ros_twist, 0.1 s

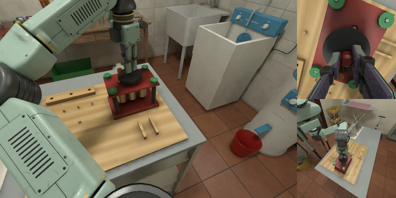R 701 -18 214, 0 0 -100, -84 -54 0, 20. Base. Head -10 45. Camera 236 -14 492, 70 -12 -70, -17 -99 0

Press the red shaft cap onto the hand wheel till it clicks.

twist: {linear: {x: 0.002, y: -0.001, z: -0.032}, angular: {x: 0.00, y: 0.00, z: 0.00}}
gripper: {position: 0.011}
cmd_vel: {linear: {x: 0.000, y: 0.000}, angular: {z: 0.00}}
head: {pan: 0.00, tilt: 0.00}
